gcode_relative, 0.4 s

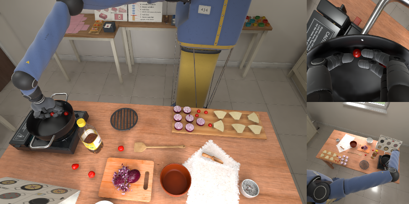R 714 -873 115, -15 -14 -98, -59 80 -3, 16, tips 0 -23 159, 15 18 161, -15 12 158. Base. Camera 1222 -150 970, -63 -13 -77, -17 98 -3

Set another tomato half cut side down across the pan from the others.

G91 G1 X-1.8 Y5.8 Z50.5 A0.4 B0.3 C0.1 S24.7
M100 (thumb) 0.0 -0.3 -0.1
M100 (index) 0.0 2.0 -1.0
M100 (middle) 0.0 7.6 1.7
